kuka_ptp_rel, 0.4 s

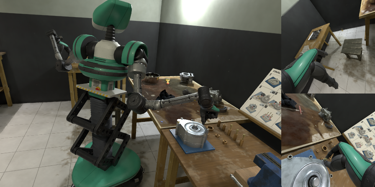R joints -34 19 98 97 81 -93 -55, 33 -662 102, 6 -1 -100, 97 -24 6, 0, tips 14 37 124, 16 58 125, 7 44 74, -10 41 66, -22 40 60. L joints 5 50 79 90 59 -115 -44, 241 677 226, 0 0 -100, -100 0 0, 96, tips 15 12 123, 21 -106 124, 4 -106 125, -13 -107 122, -28 -104 102. Torso joints 200. Base. Camera -838 -746 581, 81 44 -39, 50 -86 6

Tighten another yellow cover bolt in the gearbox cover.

R: PTP_REL {A1 0.00, A2 0.06, A3 -0.04, A4 -0.12, A5 -0.01, A6 0.03, A7 -0.03}
R: GRIP(4.4)
R: SET_thumb({thumb_x -9.9, thumb_y -0.9, thumb_z 0.1})
R: SET_index({index_x 8.0, index_y 1.0, index_z 0.0})
L: PTP_REL {A1 0.01, A2 -0.02, A3 -0.01, A4 0.13, A5 0.01, A6 -0.04, A7 0.07}
